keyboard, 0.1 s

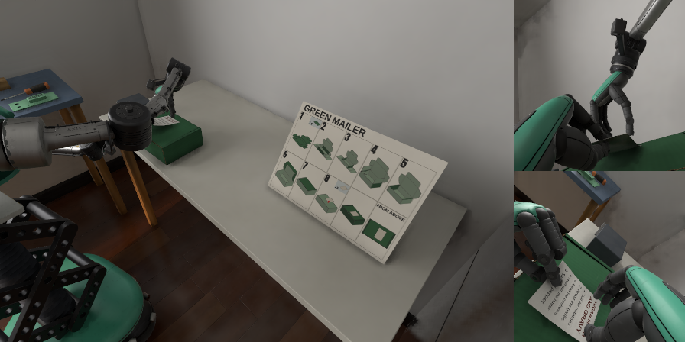R -341 558 975, 0 100 1, -75 -1 66, 37, tips 15 21 125, 21 73 125, 4 73 125, -12 73 122, -28 75 109. L -399 559 919, 71 37 60, -10 90 -43, 0, tips 15 -37 124, 17 -47 124, 6 -45 63, -10 -43 56, -22 -42 51. Base. Camera 1477, 1 66 75, 100 -1 0

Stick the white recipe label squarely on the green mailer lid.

R> f6
